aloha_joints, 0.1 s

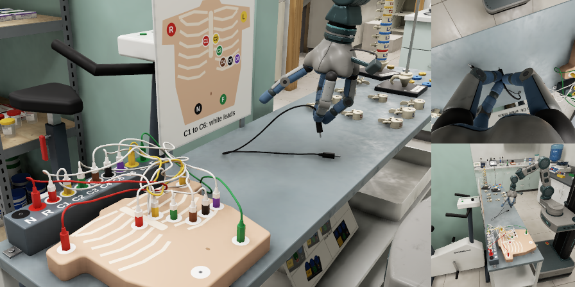R joints 82 -71 9 116 -8 48 -35, 445 -201 142, 14 7 -99, 86 49 15, 116, tips 0 -16 158, 10 0 154, 0 119 142, -10 0 154. Torso joints 548. Base. Camera 35 651 459, 58 -72 -39, -78 -63 0
[1.434, -1.240, 0.151, 2.025, -0.137, 0.836, -0.605, 0.72, 0.000, -0.016, 0.158, 0.010, 0.000, 0.154, 0.000, 0.119, 0.142, -0.010, 0.000, 0.154, 0.548, 0.000, 0.000, 0.000]

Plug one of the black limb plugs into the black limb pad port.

[1.391, -1.335, 0.054, 2.120, -0.143, 0.801, -0.480, 0.72, 0.000, -0.015, 0.158, 0.000, 0.000, 0.148, 0.000, 0.119, 0.142, 0.000, 0.000, 0.148, 0.548, 0.000, 0.000, 0.000]
